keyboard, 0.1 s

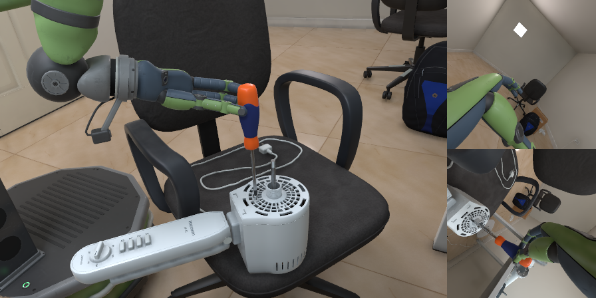R -1 218 483, 91 16 -37, 33 23 92, 21, tips 24 49 144, 22 87 145, 5 83 147. L -295 -27 1282, 96 27 -11, -15 12 -98, 118, tips 15 27 141, 23 -110 144, 6 -110 144. Camera 987, -5 52 86, 100 10 0

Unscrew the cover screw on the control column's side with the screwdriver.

R> d2 s2 q6 x15
